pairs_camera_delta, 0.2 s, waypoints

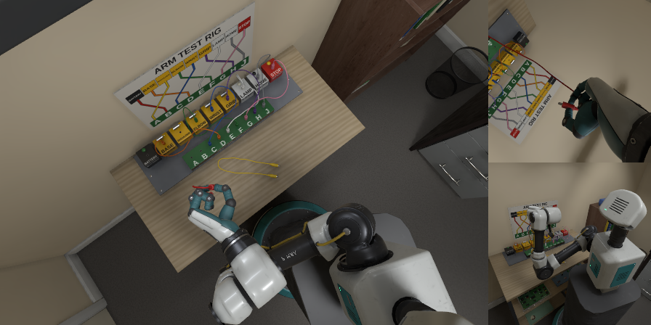R -71 44 595, 0 -89 45, -98 8 16, 1, tips 18 35 106, 19 57 107, 6 45 63, -10 43 56, -22 42 51. Base. Camera 1096, 1 -19 -98

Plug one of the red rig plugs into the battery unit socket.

position x=+4 y=+2 z=+22 rotation rx=-1.3 ry=+0.9 rz=+3.1 grip=-1 thumb thumb_x=+1 thumb_y=+10 thumb_z=-5 index index_x=+2 index_y=-10 index_z=-6 middle middle_x=+0 middle_y=-1 middle_z=+0 ring ring_x=+0 ring_y=+0 ring_z=+0 little little_x=+1 little_y=-1 little_z=+1 | base forward=+0 left=+0 turn_left=+0.0
